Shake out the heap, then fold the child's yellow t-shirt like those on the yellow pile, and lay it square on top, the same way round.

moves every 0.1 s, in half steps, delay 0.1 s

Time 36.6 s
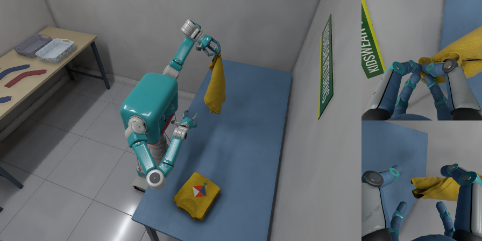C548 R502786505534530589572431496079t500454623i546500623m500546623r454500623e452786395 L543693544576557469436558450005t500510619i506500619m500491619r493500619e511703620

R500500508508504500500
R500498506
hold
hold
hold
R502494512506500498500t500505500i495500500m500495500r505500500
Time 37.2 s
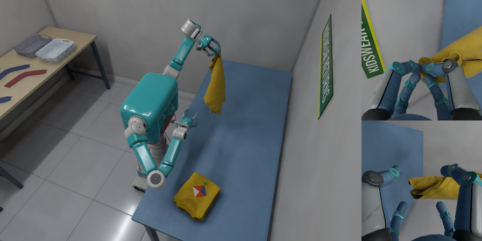C548 R502787507536526590572432491079t500454623i546500623m500546623r454500623e452790396 L543694544576557469436558450005t500510619i506500619m500491619r493500619e511703620

R506492526514500494500
R512488546522500490500t500505500i495500500m500495500r505500500
R514484560530502488500t500504499i494500499m500494499r506500499
R514480566534502488500t500513497i482500496m500482496r518500496
R514480564532500486500t500505499i493500499m500493499r507500499
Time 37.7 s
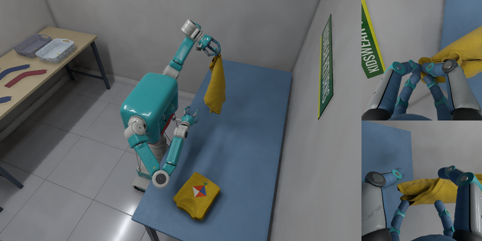C548 R505784516537509592568429479067t500459623i540500623m500540623r460500623e457803405 L543694544576557469436558450005t500510619i506500619m500491619r493500619e511703620

R512486552526500488500t500497501i504500501m500504501r496500501
R508490536518500492500
R502494518
hold
hold
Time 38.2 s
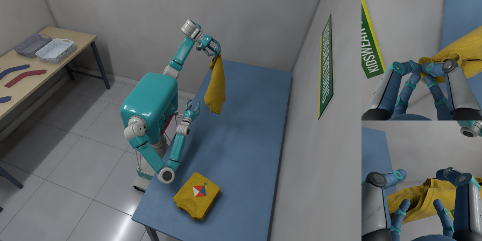C548 R508780527537487592562430465064t500461623i538500623m500538623r462500623e461818420 L543694544576557469436558450005t500510619i506500619m500491619r493500619e511703620

hold
R500496500502500500500t500505500i495500500m500495500r505500500 L498496500
L500496498
R500496500504502500500t500505500i495500500m500495500r505500500 L500494496
R502496498504502500500t500505500i495500500m500495500r505500500 L500494496
R502494498506502498500t500505499i494500499m500494499r506500499 L498492494
